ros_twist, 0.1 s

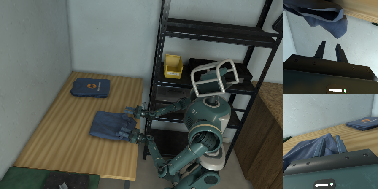R 593 -244 892, 100 3 5, 3 -100 0, 33. L 564 6 890, 99 -10 8, 10 99 0, 34. Base. Camera 296 1195 2025, 11 -83 -55, -98 -19 9

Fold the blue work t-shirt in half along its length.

right_twist: {linear: {x: 0.016, y: 0.012, z: 0.028}, angular: {x: -0.07, y: 0.56, z: -0.02}}
right_gripper: {position: 0.037}
left_twist: {linear: {x: 0.023, y: -0.012, z: 0.024}, angular: {x: 0.02, y: 0.49, z: 0.12}}
left_gripper: {position: 0.037}
cmd_vel: {linear: {x: 0.000, y: 0.000}, angular: {z: 0.00}}
